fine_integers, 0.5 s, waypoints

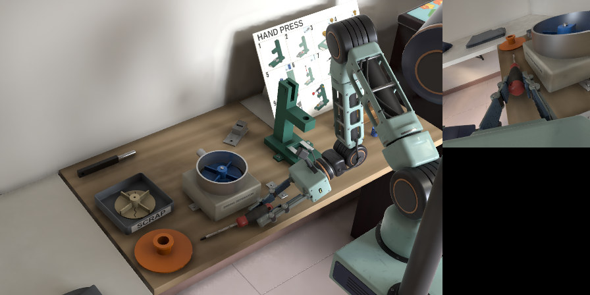R 378 114 802, 15 90 -41, 99 -17 0, 32. Base. Camera -466 935 1949, 61 -49 -63, -61 -79 3
37764,11424,80195,-16603,-13953,-10756,3217,0,0,0

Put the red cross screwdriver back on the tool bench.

37760,11416,80114,-16669,-13976,-10672,5238,-2,-16,-3
